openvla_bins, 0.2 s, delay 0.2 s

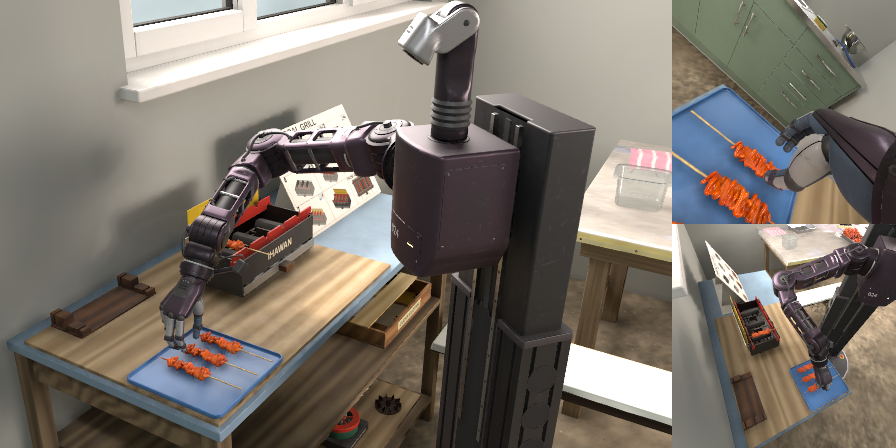R -279 217 1344, -1 90 43, -48 37 -80, 32, tips 13 17 105, 20 61 106, 6 61 105, -8 34 55, -18 33 50. Base. Camera 844, 2 -91 -41

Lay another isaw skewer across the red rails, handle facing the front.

127 143 133 128 128 128 101 128 128 128 128 128 128 128 128 128 128 128 128 128 128 128 128 128 128
